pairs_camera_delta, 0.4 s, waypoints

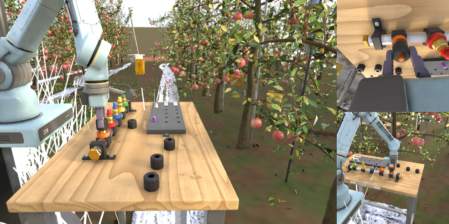R -194 31 611, 0 95 30, -16 -30 94, 32. Camera 1155, 0 -95 -30

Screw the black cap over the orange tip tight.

position x=-6 y=+0 z=+1 rotation rx=+0.0 ry=+23.9 rz=+7.5 grip=-10
